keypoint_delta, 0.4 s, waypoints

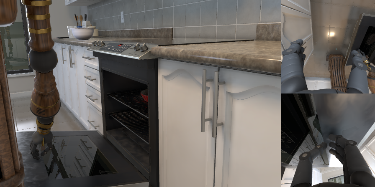R -511 572 1166, -32 91 26, -88 -18 -45, 4, tips 0 -12 145, 23 11 147, 0 10 147, -23 9 146. L -1025 124 1180, 0 100 0, 89 0 46, 126, tips 0 76 145, 23 -74 147, 0 -74 147, -23 -74 147. Camera 975, -1 24 97, 100 3 0

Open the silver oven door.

R500538499506501504498500500t500500500i500499499m500500500r500500500 L500537500
